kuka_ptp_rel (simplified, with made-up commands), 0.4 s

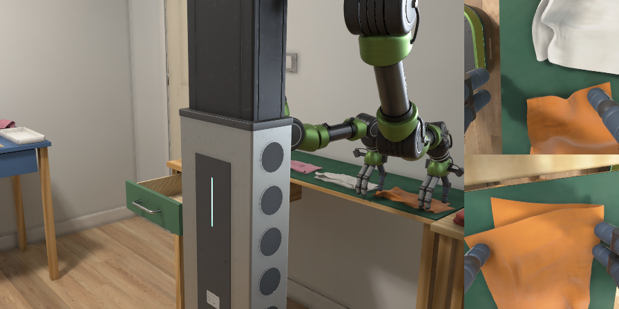R joints -16 30 59 -13 -55 -158, 672 -74 800, -8 0 -100, -100 3 8, 100, tips 0 -60 145, 12 58 147, -12 58 147. L joints -10 19 75 -8 -60 -167, 625 133 802, -9 1 -100, 100 2 -9, 95, tips 0 54 146, 12 -58 147, -12 -58 147. Torso joints 644. Base. Camera -820 -828 1337, 63 74 -24, 76 -65 0

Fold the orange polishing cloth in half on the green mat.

R: PTP_REL {A1 0.47, A2 -0.67, A3 0.98, A4 0.35, A5 -0.22, A6 -0.65}
R: GRIP(100.9)
L: PTP_REL {A1 0.21, A2 2.53, A3 -3.67, A4 0.06, A5 1.15, A6 -0.07}
L: GRIP(102.8)
L: SET_thumb({thumb_x 0.0, thumb_y 3.8, thumb_z -0.8})
